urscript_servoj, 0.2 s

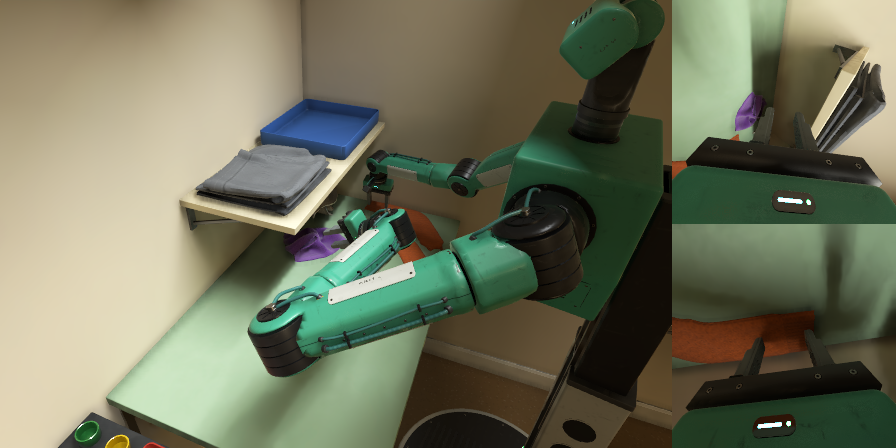R joints 44 24 -11 37 14 -76 70, 700 -544 29, 4 -21 -98, 99 17 0, 60. L joints 63 36 -92 132 3 -89 7, 531 76 300, 85 -11 -52, 53 9 84, 30. Torso joints 804. Base. Camera 63 836 953, 43 -71 -56, -85 -53 2
servoj([0.7602, 0.4223, -0.1952, 0.6433, 0.2431, -1.3271, 1.2164]) # right
rq_move(117) # right
servoj([1.0984, 0.6307, -1.6035, 2.2968, 0.0500, -1.5531, 0.1199]) # left
rq_move(186) # left
set_torso([0.804])
set_base([0.000, 0.000, 0.0000])

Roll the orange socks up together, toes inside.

servoj([0.7664, 0.4184, -0.1945, 0.6161, 0.2438, -1.3071, 1.2115]) # right
set_base([0.000, 0.000, -0.0003])
